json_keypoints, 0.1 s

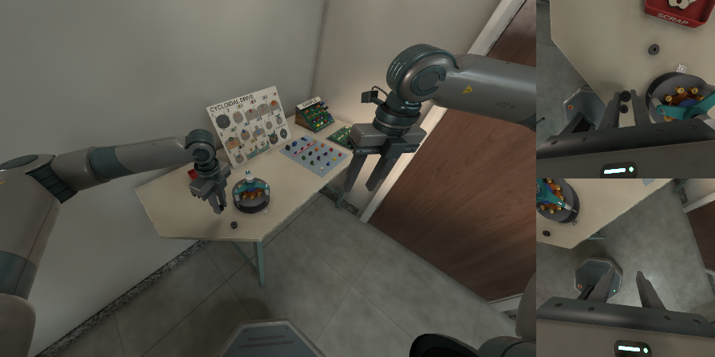R 438 -263 1008, 0 0 -100, 0 -100 0, 50. L 530 139 827, 0 0 -100, 86 -51 0, 24. Base. Camera 137 -6 1347, 71 -5 -70, -7 -100 0
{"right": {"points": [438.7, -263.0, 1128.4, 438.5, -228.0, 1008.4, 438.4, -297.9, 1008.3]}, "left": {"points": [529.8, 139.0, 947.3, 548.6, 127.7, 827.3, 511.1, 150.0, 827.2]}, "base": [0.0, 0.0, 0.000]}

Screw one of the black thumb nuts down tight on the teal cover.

{"right": {"points": [438.6, -263.1, 1128.4, 438.4, -228.0, 1008.4, 438.3, -298.0, 1008.4]}, "left": {"points": [544.7, 120.7, 994.4, 554.1, 116.6, 874.4, 535.3, 124.5, 874.4]}, "base": [-0.1, 0.0, 0.000]}
